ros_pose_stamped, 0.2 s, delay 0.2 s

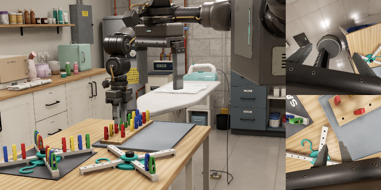R 525 -295 122, 0 1 -100, -55 -83 -1, 31. L 384 311 355, 0 0 -100, 60 -80 0, 110. Base. Camera 400 1124 469, 2 -98 -17, -100 -2 -3
right_pose: {position: {x: 0.5248, y: -0.2952, z: 0.1221}, orientation: {x: -0.957, y: 0.290, z: 0.000, w: 0.003}}
right_gripper: {position: 0.0308}
left_pose: {position: {x: 0.3836, y: 0.3114, z: 0.3545}, orientation: {x: 0.949, y: 0.315, z: -0.001, w: 0.001}}
left_gripper: {position: 0.1100}
base: {forward: 0.0000, left: 0.0000, turn_left: 0.000}

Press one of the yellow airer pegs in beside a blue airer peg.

right_pose: {position: {x: 0.5611, y: -0.3905, z: 0.1145}, orientation: {x: -0.978, y: 0.206, z: 0.000, w: 0.001}}
left_pose: {position: {x: 0.3834, y: 0.3116, z: 0.3547}, orientation: {x: 0.949, y: 0.315, z: -0.001, w: 0.001}}
